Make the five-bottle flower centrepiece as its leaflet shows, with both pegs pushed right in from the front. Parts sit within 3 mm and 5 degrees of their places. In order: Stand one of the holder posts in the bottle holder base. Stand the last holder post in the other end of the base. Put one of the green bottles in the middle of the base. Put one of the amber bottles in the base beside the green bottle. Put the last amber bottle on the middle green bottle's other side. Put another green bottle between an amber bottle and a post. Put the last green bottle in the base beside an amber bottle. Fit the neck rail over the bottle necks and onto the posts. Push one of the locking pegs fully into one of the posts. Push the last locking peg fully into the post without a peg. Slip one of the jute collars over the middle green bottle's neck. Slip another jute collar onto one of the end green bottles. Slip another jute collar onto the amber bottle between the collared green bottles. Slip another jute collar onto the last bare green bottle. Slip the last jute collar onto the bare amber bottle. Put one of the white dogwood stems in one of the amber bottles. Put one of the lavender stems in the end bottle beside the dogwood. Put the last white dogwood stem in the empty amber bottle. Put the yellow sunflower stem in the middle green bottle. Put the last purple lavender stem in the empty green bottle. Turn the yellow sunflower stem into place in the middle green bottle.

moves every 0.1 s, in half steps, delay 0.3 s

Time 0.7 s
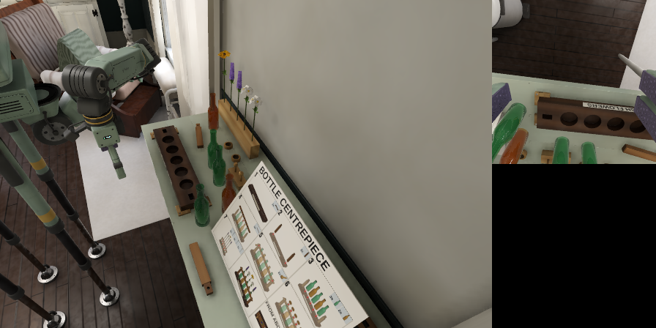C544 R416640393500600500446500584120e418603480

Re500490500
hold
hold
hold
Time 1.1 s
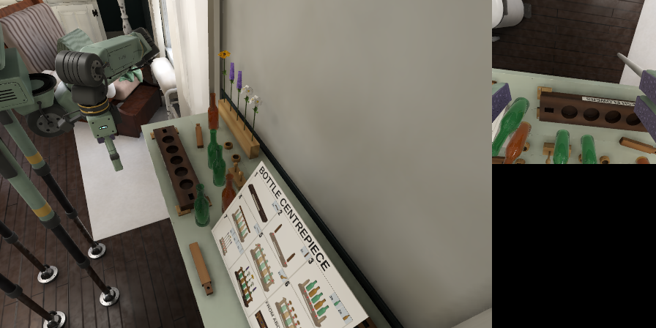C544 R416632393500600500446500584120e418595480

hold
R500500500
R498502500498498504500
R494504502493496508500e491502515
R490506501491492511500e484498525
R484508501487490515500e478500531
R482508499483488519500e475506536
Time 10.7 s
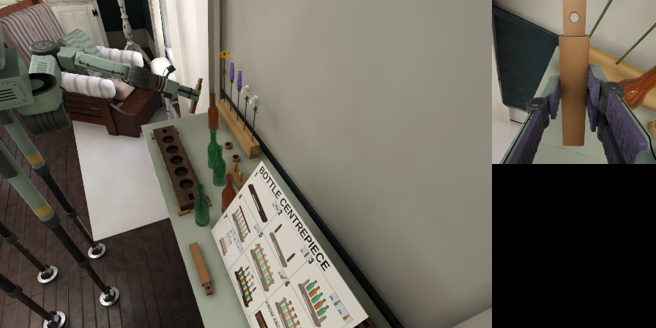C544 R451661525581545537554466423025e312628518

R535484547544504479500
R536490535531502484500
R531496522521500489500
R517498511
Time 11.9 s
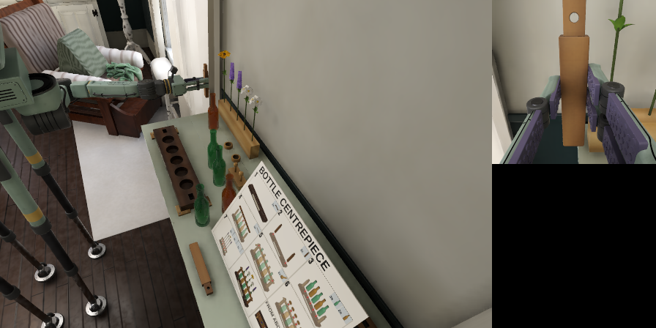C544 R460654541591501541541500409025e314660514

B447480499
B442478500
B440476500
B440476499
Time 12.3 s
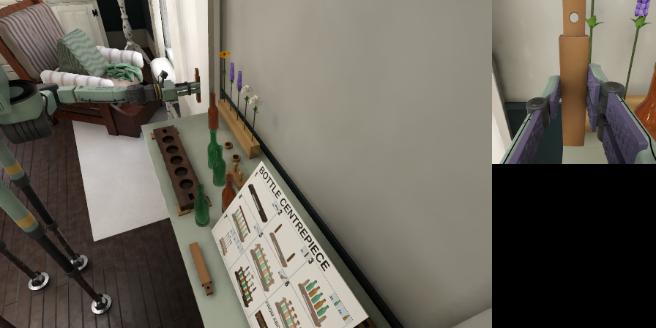C544 R452654530591501541541500409025e306660503

B442477499
B445479499
B452482500
B462485500
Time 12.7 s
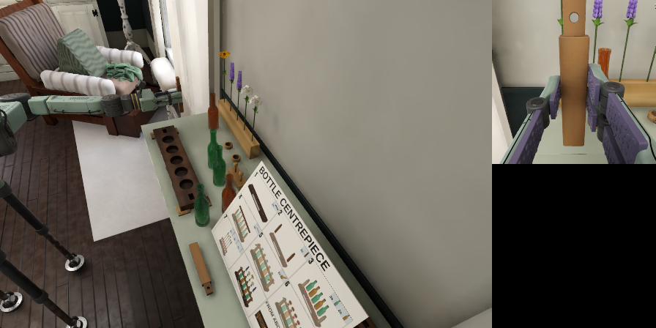C544 R434654505591500541541500409025e290660481

B473489500
B485494499
hold
hold
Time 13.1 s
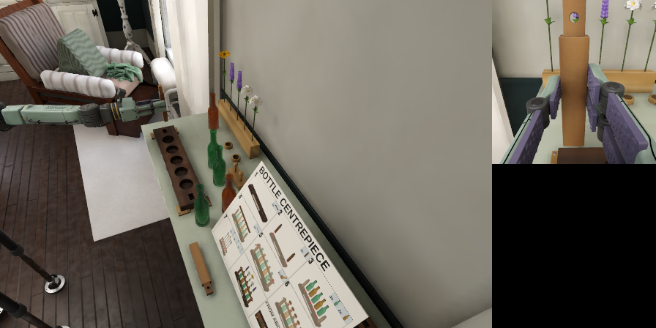C544 R422653488591500541541500409025e277660464

hold
hold
hold
hold
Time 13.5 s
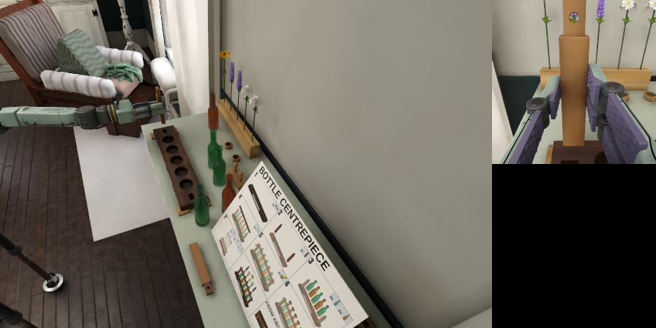C544 R421654486591501541541500409025e275660460

R498516504
R498530506
R497540508
R498542506500498500500
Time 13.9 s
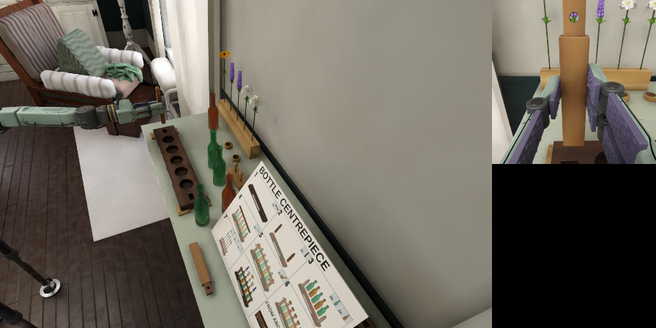C544 R421654486591501541541500409025e275660461

R498538504
R500528500
hold
R500506500
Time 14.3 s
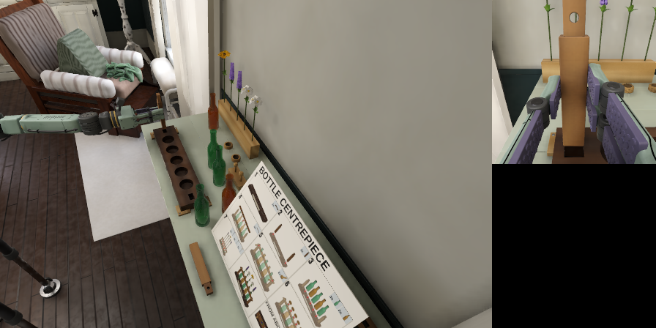C544 R420662488591500541541500409025e274667458

hold
hold
hold
hold
hold
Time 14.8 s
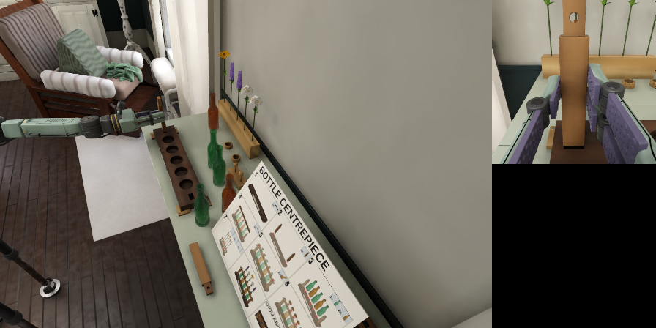C544 R420665488591501541541500409025e274670456

R500498502
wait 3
R500502498
R502504498
R502508498
R502510498
R500512500
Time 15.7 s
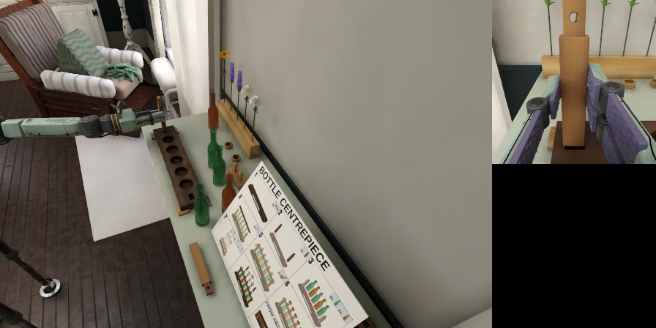C544 R420665488591501541541500409025e274670456

R500512500
R500516500500500500500
R500512500
R500510500
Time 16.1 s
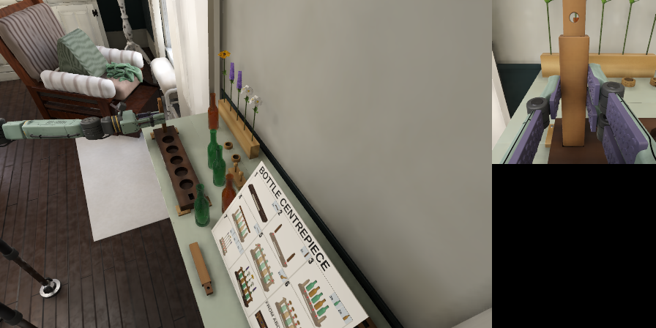C544 R420667488591500541541500409025e275672456

R500512500
R500512500500500500517
R500508500
hold
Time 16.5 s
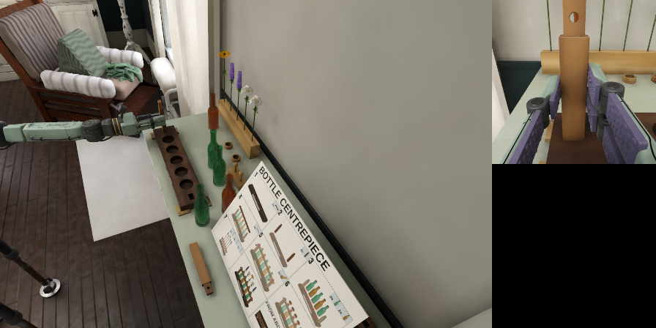C544 R421669488591500542542500409025e275674454

hold
hold
hold
hold
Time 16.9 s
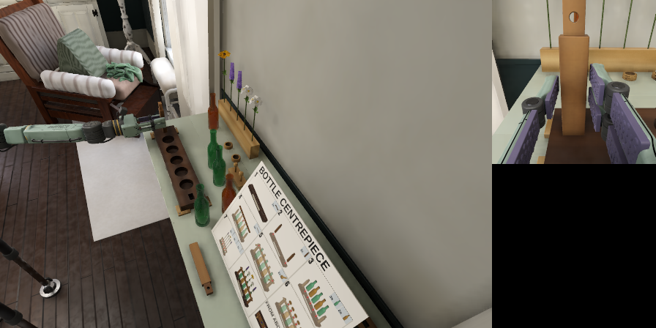C544 R421671488591500541541500409035e275675454

hold
R479500491498500500500
R455498479494500500497
R432488470478500497500
R422480461462498496500
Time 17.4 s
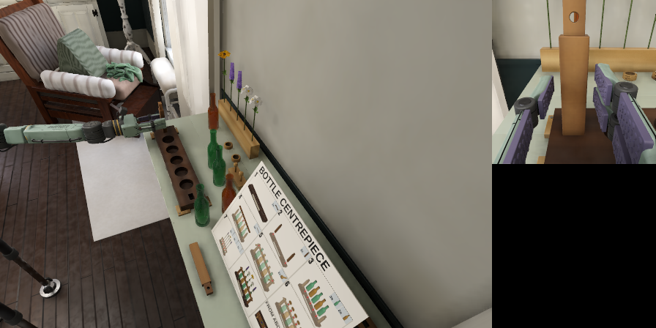C544 R420671487591500541541500409042e275675454

R435478454454498495500e437458478
R465482446454498495500
R499490428444494494500
R526496411434490494500
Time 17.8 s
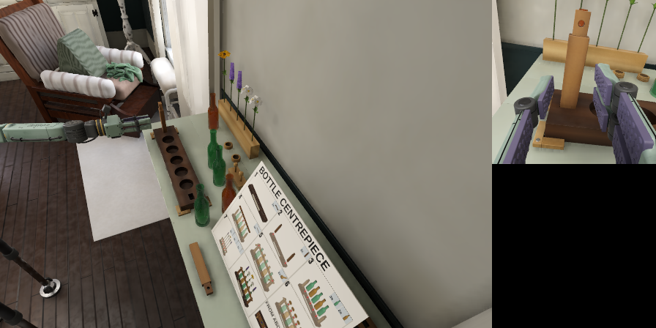C544 R406668480591506542542482411042e262671449

R542502406426486493500
R548508409422484491500
R550510411420480491500
R549508421422476493500
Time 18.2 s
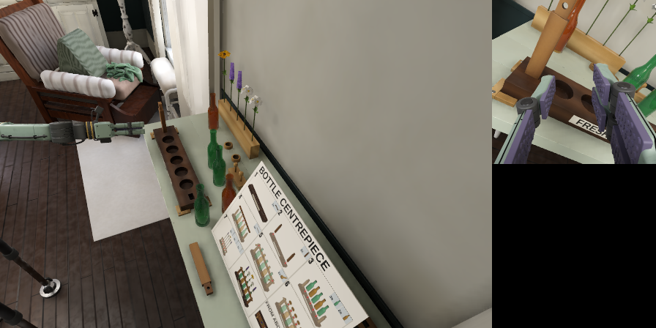C544 R407667465589520541545445429039e262669449

R547508423424470495500
R545508425424468495500
R543508429428464493500
R543508429428460495500
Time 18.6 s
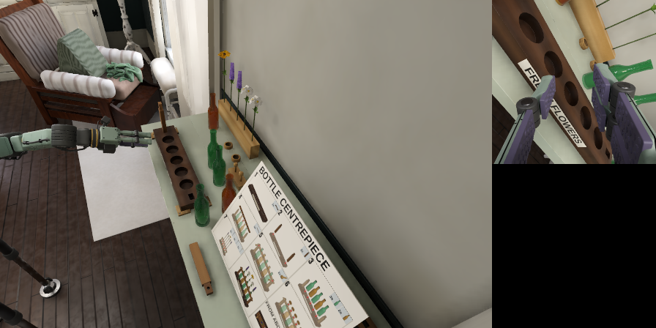C544 R417668447584538538548415479039e286684453

R543508431430458496500
R542508433432454496500
R542508433434450498500
R541506430436448500500
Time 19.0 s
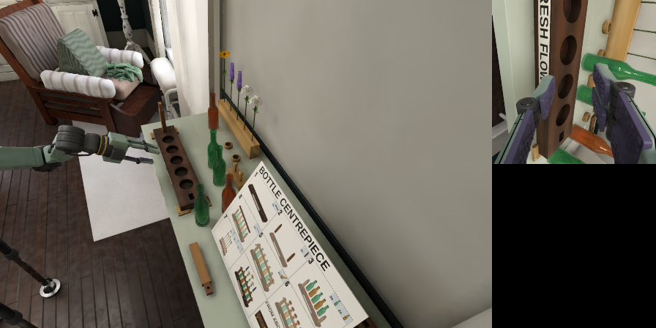C544 R426670431576555535542418538039e318694448

R541506430440448500500e601478462
R541506430442446498500e580440505
R540506432444442500500e570404537
R538506434446438503500e568398532
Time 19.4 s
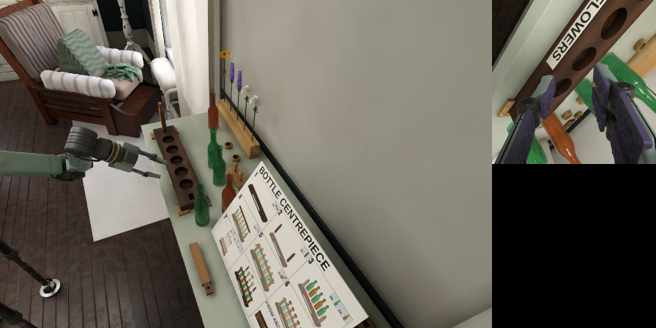C544 R434671417565570530519447583039e344695438

R541506430448436505500e572408509
R541506430450436505500e569428486
R541506428452434505500e566442470
R543506427453430507500e565450458
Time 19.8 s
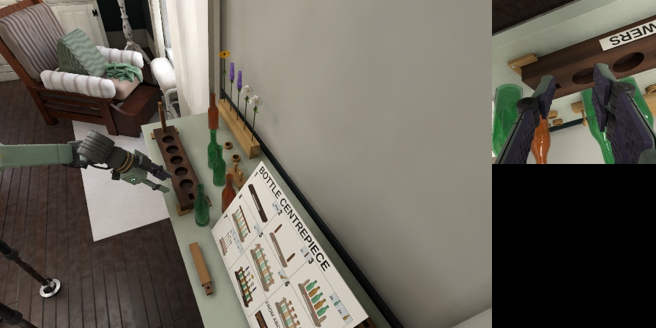C544 R443673403552582525479484596039e360679441

R543506427459430507500e563456448
R545508423461428510500e559448450
R547508419465426510500e555434451
R549506419469426512500e553422447
